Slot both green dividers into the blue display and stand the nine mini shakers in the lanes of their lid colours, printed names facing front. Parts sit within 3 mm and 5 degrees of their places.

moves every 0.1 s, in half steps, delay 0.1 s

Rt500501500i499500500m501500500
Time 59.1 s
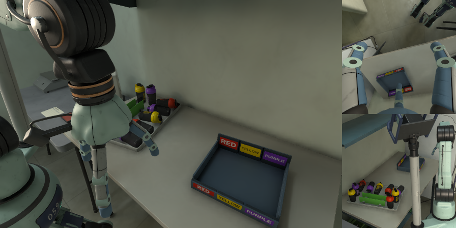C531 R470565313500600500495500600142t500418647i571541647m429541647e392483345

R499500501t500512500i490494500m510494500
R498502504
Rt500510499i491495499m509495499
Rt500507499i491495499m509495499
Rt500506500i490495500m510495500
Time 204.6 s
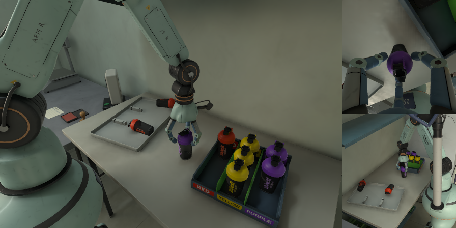C531 R507606385500600499471499404059t500464647i533519646m467519646e459474365

Rt500505500i496498500m504498500
Rt500503499i496498499m504498499
Rt500506498i491494497m509495497
Rt500510496i486491495m514492495
R500494500t500511496
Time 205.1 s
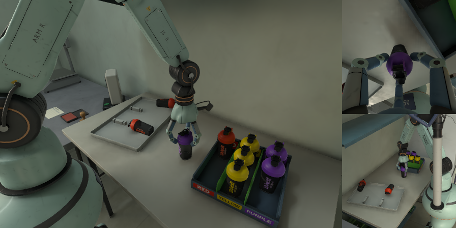C531 R507607385500600499471499404054t500466646i531518646m469518646e460474365

R500468497
R502440493500498500500t500510497
R509418471500494500500m513492496
R517412447501490501500
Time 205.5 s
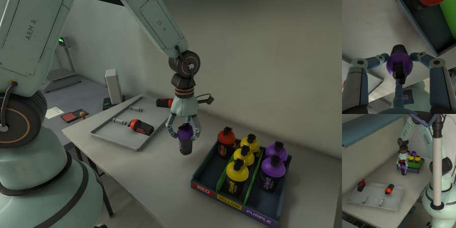C531 R508598384500600500473500404053t500467646i531518646m470518646e456471363

R526430415501486501500
R533460393500482500500
R536484382499480501500
R537496380497478500500
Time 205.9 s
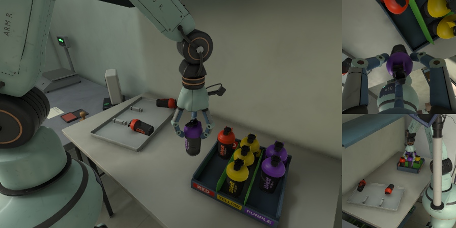C531 R514585364500600501484501401053t500467646i531518646m469518646e449465353

R540500378497478500500
R543502380499478501500
R558502388500478500500
R576502402499478499500
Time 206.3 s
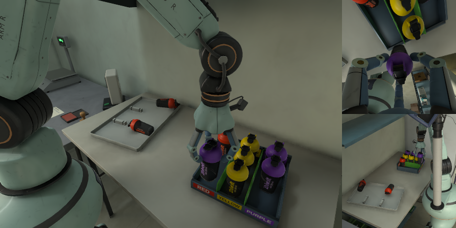C531 R523584338499600501501501400053t500467646i531518646m469518646e455467344

R597502431499478499500
R612504463497476500500
R613512500497478500500
R600522528499482499500
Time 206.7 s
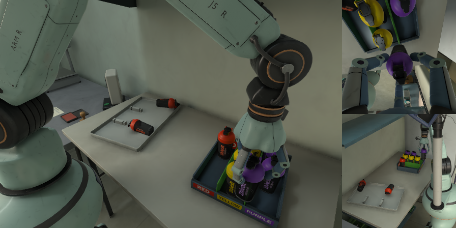C531 R544585325499600500518500402053t500467646i531518646m469518646e469477336

R571542531500486497500
R540560521497492497500
R515562511
R505550506
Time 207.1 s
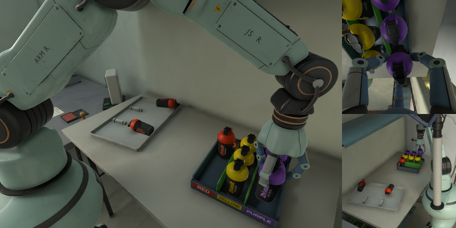C531 R557594330499600499526499404053t500467646i531518646m469518646e481489337

R500528503
hold
R500500500
hold
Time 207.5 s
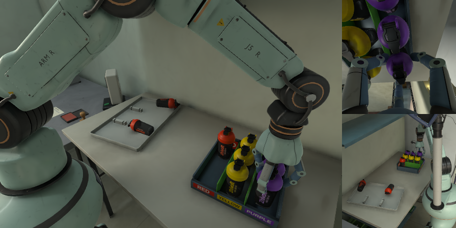C531 R558600331500600499526499403053t500467646i531518646m469518646e484492338

R499502499
R499510499501496499500
R497516497501494499500
R499516499
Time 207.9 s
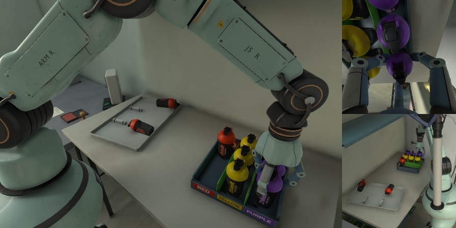C531 R557601330500600499528499404053t500467646i531518646m469518646e484493338

R500510500
R500504500
hold
hold
Rt500505499i493496498m507496498
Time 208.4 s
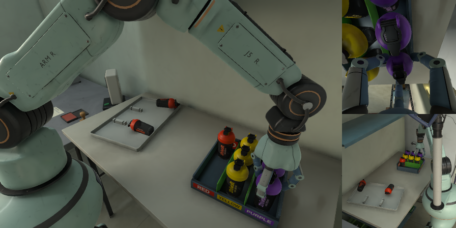C531 R557603330501600499529499404053t500467646i531518646m469518646e484493337

Rt500499500i499500500m501500500
Rt500498500i502501500m498501500
Rt500496500i504502500m497502500
Rt500490500i509505500m491505500
Rt500490500
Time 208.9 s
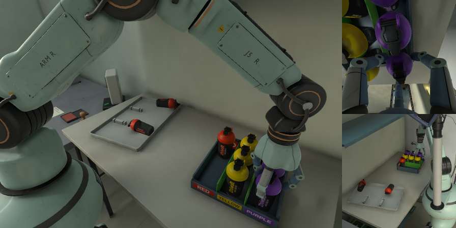C531 R557603330501600499529499404058t500464646i533519646m467519646e484493337

Ri505503500m495503500
hold
R500482500
R500450500
